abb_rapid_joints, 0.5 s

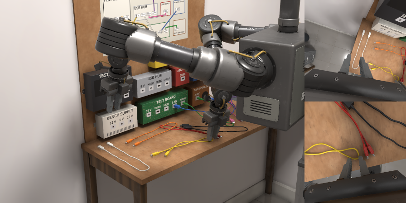R joints 96 -10 -124 125 -67 -21 56, 351 -47 25, 20 -4 -98, -23 -97 0, 22. L joints 119 45 -115 112 -71 4 -30, 543 319 225, 26 -3 -97, -9 -100 0, 26. Torso joints 726. Base. Camera -486 1358 780, 59 -73 -35, -78 -63 -2
T_ROB_R: MoveAbsJ [96.1,-10.4,-123.9,124.9,-67.1,-21.1,55.8], vmax, fine, tool0;
T_ROB_R: g_MoveTo 21.8;
T_ROB_L: MoveAbsJ [118.6,45.4,-115.4,112.3,-70.7,3.6,-29.8], vmax, fine, tool0;
T_ROB_L: g_MoveTo 26.2;
Set_torso [726.1];
Set_base [0.0,0.0,0.0];

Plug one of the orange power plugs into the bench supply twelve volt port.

T_ROB_R: MoveAbsJ [103.4,-9.1,-117.8,130.0,-68.6,-14.4,58.9], vmax, fine, tool0;
Set_base [0.3,0.0,0.0];
